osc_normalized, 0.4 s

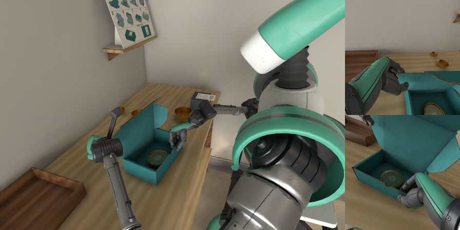R 403 -45 56, 0 34 -94, 100 1 1, 0, tips 15 38 123, 18 50 124, 4 50 125, -12 49 122, -27 49 109. L 562 154 173, 10 -70 -71, -99 -14 0, 19, tips 15 -29 124, 21 -61 126, 4 -65 125, -12 -63 122, -28 -64 109. Base. Camera 129 546 628, 37 -77 -52, -90 -43 -1

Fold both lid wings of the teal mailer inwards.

[0.000, 0.000, 0.000, 0.000, 0.000, 0.000, 1.00, -0.001, 0.000, 0.006, 0.000, 0.000, 0.000, 0.000, 0.000, 0.000, 0.000, 0.000, 0.000, 0.000, 0.000, 0.000, -0.002, -0.004, -0.002, 0.003, -0.001, 0.088, 0.88, 0.001, -0.032, 0.001, 0.000, 0.045, 0.001, 0.000, 0.041, 0.001, -0.001, -0.004, 0.002, 0.005, 0.040, 0.000, 0.000, 0.000, 0.000]
